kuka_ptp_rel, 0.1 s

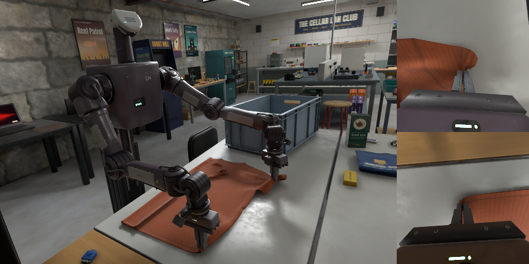R joints 21 0 2 74 0 -95 -94, 563 -239 35, 0 0 -100, -100 -3 0, 4. L joints 54 10 -14 30 -61 -74 -58, 643 235 57, 1 5 -100, 88 -47 -2, 4. Torso joints 735. Base. Camera 927 -718 589, -56 78 -30, 82 56 -8

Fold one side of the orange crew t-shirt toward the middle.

R: PTP_REL {A1 -0.34, A2 -0.03, A3 -0.05, A4 1.12, A5 -0.03, A6 -0.77, A7 0.09}
R: GRIP(1.7)
L: PTP_REL {A1 -2.30, A2 0.36, A3 1.60, A4 5.48, A5 -4.48, A6 -2.03, A7 5.19}
L: GRIP(0.8)
